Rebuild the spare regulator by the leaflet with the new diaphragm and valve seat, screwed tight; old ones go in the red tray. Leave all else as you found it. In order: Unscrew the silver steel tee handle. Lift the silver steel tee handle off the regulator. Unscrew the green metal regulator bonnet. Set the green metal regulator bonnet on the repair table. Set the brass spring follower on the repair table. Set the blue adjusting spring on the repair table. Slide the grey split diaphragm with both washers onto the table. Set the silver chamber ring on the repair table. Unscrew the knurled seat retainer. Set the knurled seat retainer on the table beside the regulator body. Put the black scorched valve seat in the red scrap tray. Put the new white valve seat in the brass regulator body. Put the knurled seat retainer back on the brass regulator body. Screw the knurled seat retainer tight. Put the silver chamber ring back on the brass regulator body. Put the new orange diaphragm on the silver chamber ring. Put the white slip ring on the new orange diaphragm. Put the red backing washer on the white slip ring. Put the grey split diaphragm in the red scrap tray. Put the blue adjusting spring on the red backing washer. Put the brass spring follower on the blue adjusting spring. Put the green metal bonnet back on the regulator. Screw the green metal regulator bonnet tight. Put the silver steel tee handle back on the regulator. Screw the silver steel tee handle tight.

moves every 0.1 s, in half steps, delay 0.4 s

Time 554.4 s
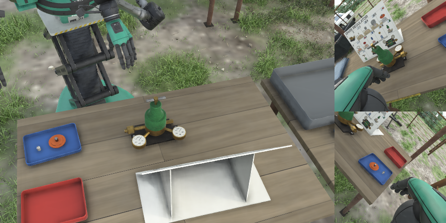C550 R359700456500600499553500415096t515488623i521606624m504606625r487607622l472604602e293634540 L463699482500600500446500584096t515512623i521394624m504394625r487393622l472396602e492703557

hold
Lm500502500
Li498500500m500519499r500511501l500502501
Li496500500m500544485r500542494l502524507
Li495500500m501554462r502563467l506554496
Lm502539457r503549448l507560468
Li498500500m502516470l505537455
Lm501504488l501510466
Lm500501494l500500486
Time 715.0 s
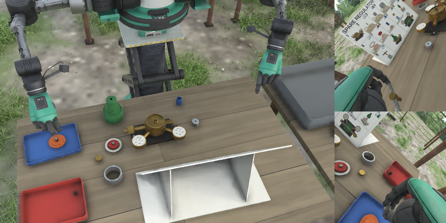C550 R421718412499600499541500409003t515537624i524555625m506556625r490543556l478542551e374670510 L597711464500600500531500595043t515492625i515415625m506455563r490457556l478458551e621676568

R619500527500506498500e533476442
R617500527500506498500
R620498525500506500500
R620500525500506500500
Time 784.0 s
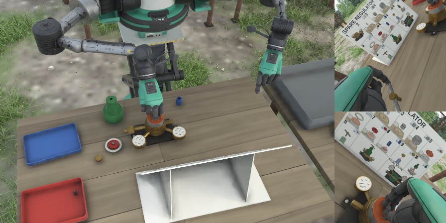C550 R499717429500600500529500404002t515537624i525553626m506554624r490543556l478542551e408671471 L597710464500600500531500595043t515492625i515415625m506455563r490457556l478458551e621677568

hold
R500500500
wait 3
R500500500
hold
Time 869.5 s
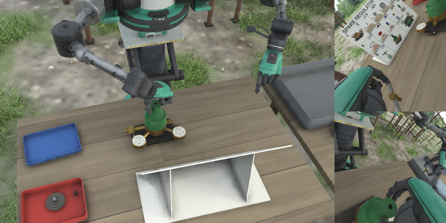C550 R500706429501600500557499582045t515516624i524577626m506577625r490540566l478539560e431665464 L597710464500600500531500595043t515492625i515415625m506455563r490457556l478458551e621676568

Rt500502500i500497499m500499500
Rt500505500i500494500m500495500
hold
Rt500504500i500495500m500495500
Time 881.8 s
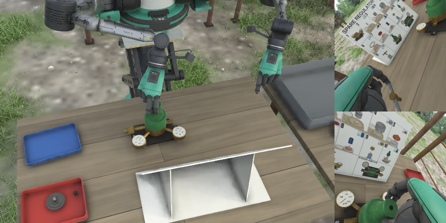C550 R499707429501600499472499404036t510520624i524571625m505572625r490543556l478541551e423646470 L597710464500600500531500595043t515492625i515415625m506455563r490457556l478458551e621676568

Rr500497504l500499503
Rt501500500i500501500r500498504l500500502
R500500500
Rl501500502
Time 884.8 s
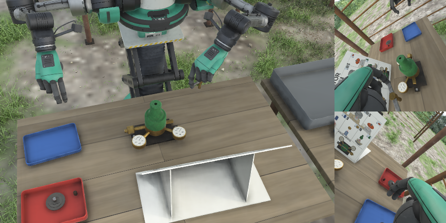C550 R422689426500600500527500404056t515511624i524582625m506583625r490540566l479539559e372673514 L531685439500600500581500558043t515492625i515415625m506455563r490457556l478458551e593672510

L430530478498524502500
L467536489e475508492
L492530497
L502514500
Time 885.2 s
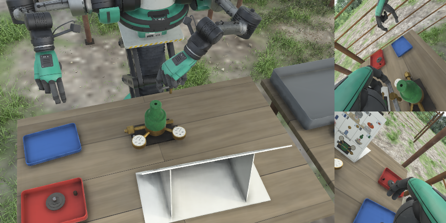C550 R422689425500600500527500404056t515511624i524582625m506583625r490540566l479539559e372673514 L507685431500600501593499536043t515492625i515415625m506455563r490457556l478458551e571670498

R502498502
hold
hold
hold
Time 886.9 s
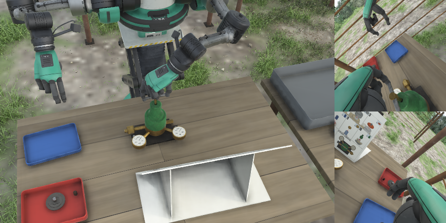C550 R422688426500600500527500404056t515511624i524582625m506583625r490540566l479539559e372672514 L500694429500600500596500529043t515492625i515415625m506455563r490457556l478458551e569673497

L500502500
L500504502t502487499i501513500
hold
L500502500
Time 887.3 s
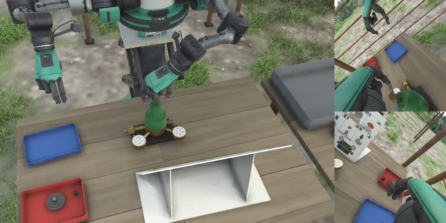C550 R422688426500600500527500404056t515511624i524582625m506583625r490540566l479539559e372672514 L500694428500600500596500529043t514492624i515414625m506455563r490457556l478458551e569673497

L500504500
L500506500
L500504502
L500498500
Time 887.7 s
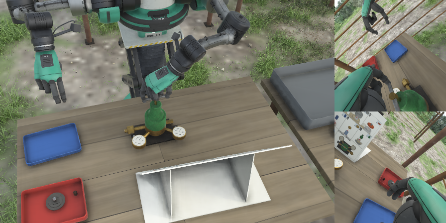C550 R422688426500600500527500404056t515511624i524582625m506583625r490540566l479539559e372672514 L500695428500600500596500529043t515492624i515414626m506455563r490457556l478458551e569673498

L500498500
hold
hold
hold
hold
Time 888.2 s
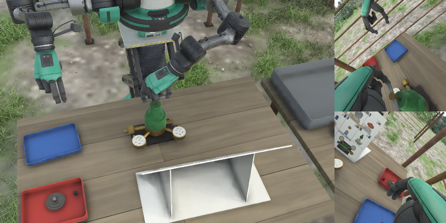C550 R422688426500600500527500404056t515511624i524582625m506583625r490540566l479539559e372672514 L500695428500600500596500529043t515493624i515415626m506455563r490457556l478458551e569674498

Lt501488500i501512500
Lt500495500i500505500
L500500502t500501500i500499500
Lt500501500
Lt500501500i500498500
Lt500502500i500498500
Lt500504500i500496500
Lt500507500i500493500m500501505r500502504l501502502
Lm500502507r500501503l501503503
Lm500502507r500502506l500502505
Lm500500506
Lm500499504r500500504l500500502
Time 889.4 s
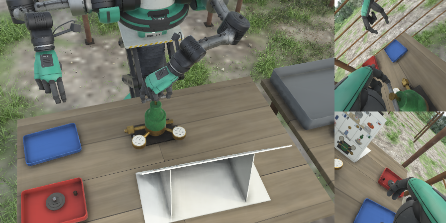C550 R422688426500600500527500404056t515511624i524582625m506583625r490540566l479539559e372672514 L500696429500600500596500529050t515497624i515410626m506455563r490457556l478458551e569674498

Lm500499503r500500502l501500502
Lr500500502
Lr500500502l501500502
Lr500500502
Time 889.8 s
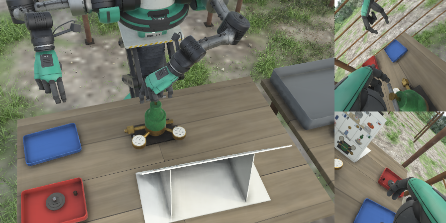C550 R422688426500600500527500404056t515511624i524582625m506583625r490540566l479539559e372672514 L500696429500600500596500529056t515502624i515405626m506457572r490459562l478461556e569674498

L503500494500494500500l500500501
L506502487500488498500r500501501l500500501
L514502488500482498500
L525500494500476500500
L530498502500480500500
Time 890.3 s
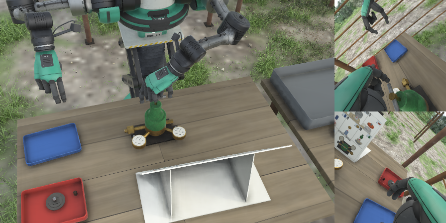C550 R422688426500600500527500404056t515511624i524582625m506583625r490540566l479539559e372672514 L500696428500600500595500530056t515502624i515405626m506456574r490459566l479461559e569674498

L529498512
L516500514
L504500515
L493500517
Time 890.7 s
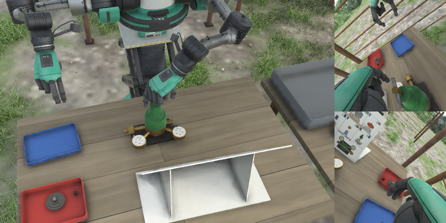C550 R422689426500600500527500404056t515511624i524582625m506583625r490540566l479539559e372672514 L504696427501600500590499544056t515502624i515405626m506456574r490460566l479461560e573674499

L487500520
L490500529
L494500540
L510498542i501500500
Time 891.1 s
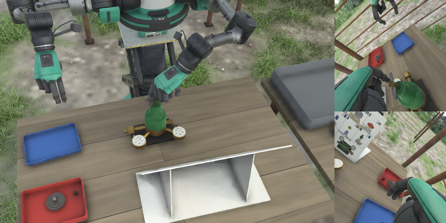C550 R422688426500600500527500404056t515511624i524582625m506583625r490540566l479539559e372672514 L506696430501600500590499544056t515502624i515405626m506456574r490460566l479461560e577675500

L531498539
L545500521e539502522
L553500498i501502500
L542500474502500500500i501503500
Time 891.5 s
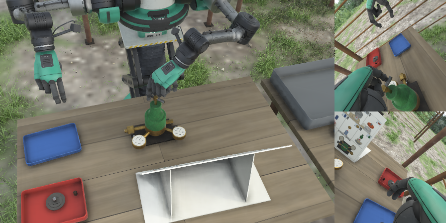C550 R422689425500600500527500404056t515511624i524582625m506583625r490540566l479539559e372672514 L505696437501600500589499545057t515502624i514404625m506456574r490460566l479461560e582677503

L525500455i500504500
L497500449
L472500454
L455500475i498498500
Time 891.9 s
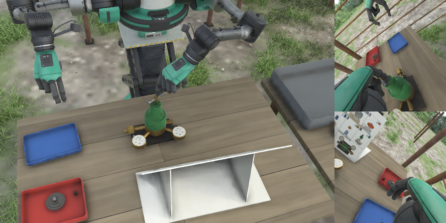C550 R422688426500600500527500404056t515511624i524582625m506583625r490540566l479539559e372673514 L515696438500600500590500544057t515502624i516404625m506456574r490460566l479461560e587677506

L447500502i498496500
L456500528
L473500547i500496500
L503500551e540506520
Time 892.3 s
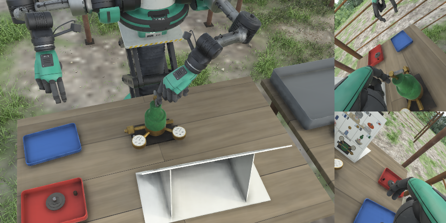C550 R423688425500600500527500404056t515511624i524582625m506583625r490540566l479539559e372673514 L511696429500600501590499544054t515502624i515409626m506456574r490460566l479461560e579675501

L525500548i501499500
L545498527i502501500
L552500502
L544500474i501504500
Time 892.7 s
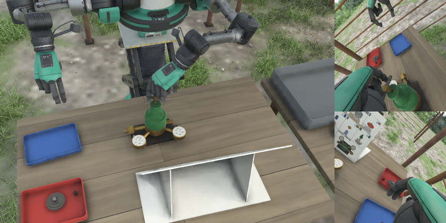C550 R422689425500600500527500404056t515511624i524582625m506583625r490540566l479539559e372673514 L505696436501600500589499545058t515502624i513403625m506456574r490460566l479461560e581676503

L527500455
L501500450i499504500
L476500454i498501500
L457500474
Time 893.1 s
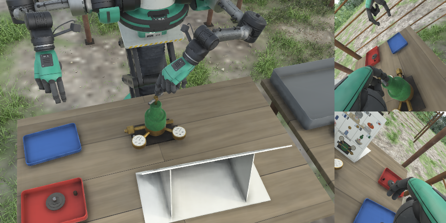C550 R422688426500600500527500404056t515511624i524582625m506583625r490540566l479539559e372673514 L514696438500600500590500544058t515502624i516402625m506456574r490460566l479461560e587678506

L448500496i498497500
L454500524i499496500e496496499
L469500546i500496500
L498500552i501497500
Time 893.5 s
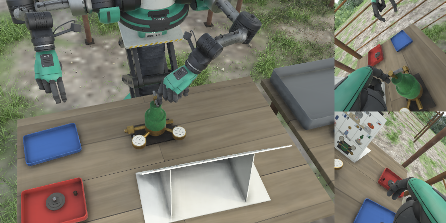C550 R423688426500600500527500404056t515511624i524582625m506583625r490540566l479539559e372673514 L511697429500600501590499544054t515502624i515409625m506456574r490460566l479461560e579676501

L523500548
L542500528i502500500
L552500505i501502500
L546500478i501504501
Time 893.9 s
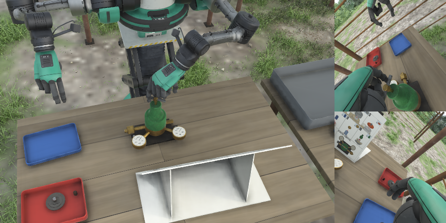C550 R422689426500600500527500404056t515511624i524582625m506583625r490540566l479539559e372672514 L505697436501600500589499545057t515502624i514403625m506456574r490460566l479461560e581676503

L530500458
L505500450i499504501
L479500450i498502500
L458498470
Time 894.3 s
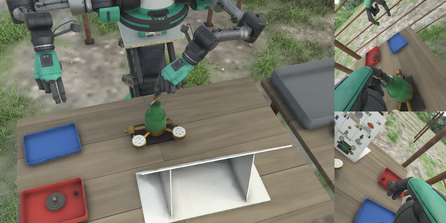C550 R422688426500600500527500404056t515511624i524582625m506583625r490540566l479539559e372672514 L514697438500600500590500544058t515502624i516402625m506456574r490460566l479461560e587678506

L446500494i499497499
L452500521e494496497
L467500544i500495499
L496498552
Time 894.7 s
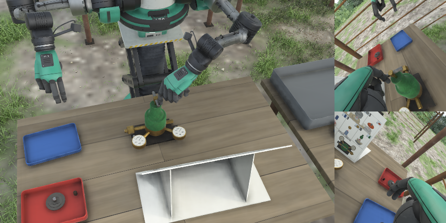C550 R423688426500600500527500404056t515511624i524582625m506583625r490540566l479539559e372672514 L512697429501600501590499544054t515502624i515409626m506456574r490460566l479461560e579676502

L521500550i501498500
L540500532
L551500509
L547500481i501503501
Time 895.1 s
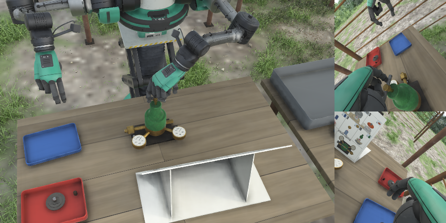C550 R422689425500600500527500404056t515511624i524582625m506583625r490540566l479539559e372673514 L505697436501600500589499545057t515502624i514403625m506456574r490460566l479461560e581676502

L534500459i500505501
L507500451
L483500451i498503500
L467500465
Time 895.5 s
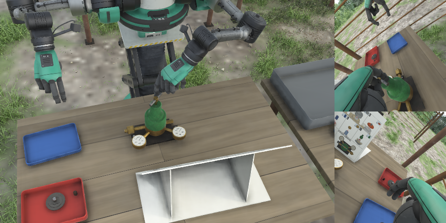C550 R422688426500600500527500404056t515511624i524582625m506583625r490540566l479539559e372673514 L514697438500600500590500544058t515502624i516401625m506456574r490460566l479461560e587678506

L464500483i498498499
L470498496i499496499
L481498503i500495499
L492500503
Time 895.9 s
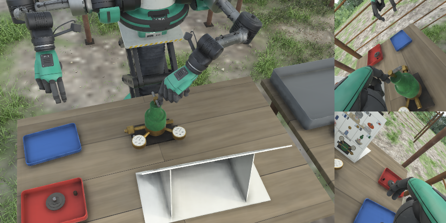C550 R423688426500600500527500404056t515511624i524582625m506583625r490540566l479539559e372673514 L513697429500600501590499544054t515502624i515409626m506456574r490460566l479461560e580676502

L498500502i501496500
hold
Li501497500
hold
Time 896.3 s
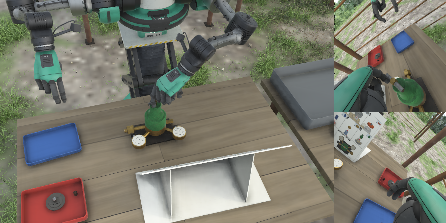C550 R423688426500600500527500404056t515511624i524582625m506583625r490540566l479539559e372673514 L508697428501600501589499545056t515502624i514406625m506456574r490460566l479461560e577676500

L495500503
L491500505
L489500506i501498499e500494500
L489500508i502498499
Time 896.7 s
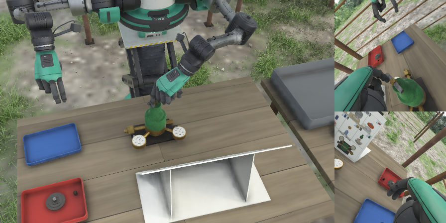C550 R423688426500600500527500404056t515511624i524582625m506583625r490540566l479539559e372673514 L508697428500600501589499545057t515502624i514404625m506456574r490460566l479461560e577676501

L488498510
L488498512
L488498512i503496500
L488498514i504496500
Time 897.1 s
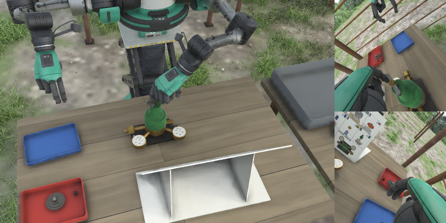C550 R423688425500600500527500404056t515511624i524582625m506583625r490540566l479539559e372672514 L507697429501600500589499545056t515502624i514406625m506456574r490460566l479461560e577675501

L488498516i505496500
L487498518
L487498520i506497500
L487498522i507498501
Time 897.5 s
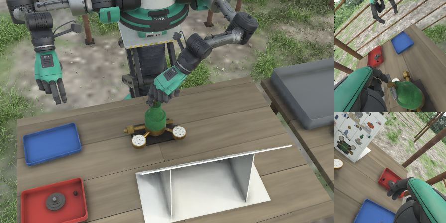C550 R423689425500600500527500404056t515511624i524582625m506583625r490540566l479539559e372672514 L506697430501600500589499546056t515502624i513405625m506456574r490460566l479461560e578675501

L488498525
L497496504500500500500i509500501
Li510502502
Li508502501
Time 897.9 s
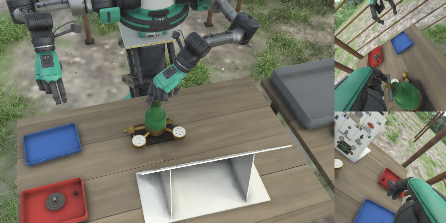C550 R423689425500600500527500404056t515511624i524582625m506583625r490540566l479539559e372672514 L506698432501600500588499547057t515502624i511403624m506456574r490460566l479461560e579676501

Li507502501
hold
Li506502501
L493496509i505503501
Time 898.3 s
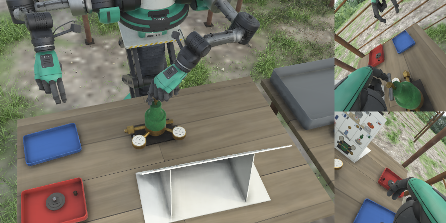C550 R422689425500600500527500404056t515511624i524582625m506583625r490540566l479539559e372672514 L506697431501600500587499549058t515502624i515402625m506456574r490460566l479461560e579676501

L493484503
L494468499i505503501
L501440506
L514426516500500500500i503502500
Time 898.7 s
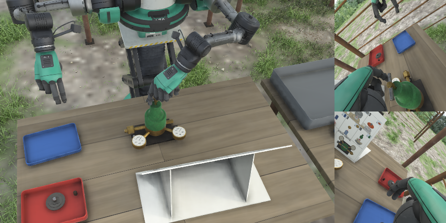C550 R423689425500600500527500404056t515511624i524582625m506583625r490540566l479539559e372672514 L506697431501600500587500549057t515502624i516403625m506456574r490460566l479461560e579676501

L542448532500482500500i496500499
L566478550500464500500i494499499
L576494560500458500500e593502558
L578498564500458500500i498499500
